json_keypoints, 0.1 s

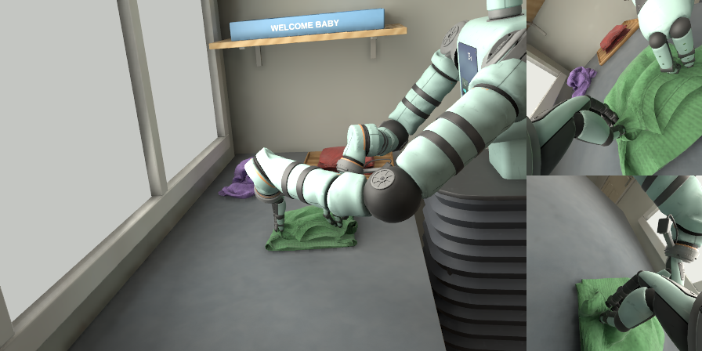R 386 81 815, 0 -1 -100, 71 71 0, 3, tips 12 23 105, 18 38 104, 3 39 106. L 523 103 814, 0 0 -100, -17 99 0, 0, tips 18 -39 103, 18 -53 104, 6 -40 105. Base. Camera 323 1092 1290, 21 -92 -32, -98 -19 -9
{"right": {"points": [385.8, 82.0, 934.8, 378.4, 72.8, 814.9, 394.4, 88.8, 814.8], "thumb": [12.1, 22.9, 104.5], "index": [17.8, 37.6, 104.0], "middle": [2.8, 38.7, 105.7]}, "left": {"points": [522.9, 103.3, 933.6, 521.0, 113.3, 813.6, 524.4, 93.6, 813.6], "thumb": [17.8, -39.2, 102.5], "index": [18.4, -53.5, 104.0], "middle": [6.3, -39.9, 104.7]}, "base": [0.0, 0.0, 0.000]}

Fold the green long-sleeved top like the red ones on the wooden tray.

{"right": {"points": [386.4, 85.0, 927.4, 379.8, 76.8, 807.4, 394.1, 91.1, 807.3], "thumb": [15.9, 52.6, 93.3], "index": [14.6, 21.1, 94.7], "middle": [4.7, 29.2, 100.4]}, "left": {"points": [523.2, 107.0, 926.5, 521.4, 117.1, 806.6, 524.8, 97.4, 806.5], "thumb": [16.5, -59.2, 91.2], "index": [16.8, -41.1, 100.3], "middle": [4.7, -32.5, 100.5]}}
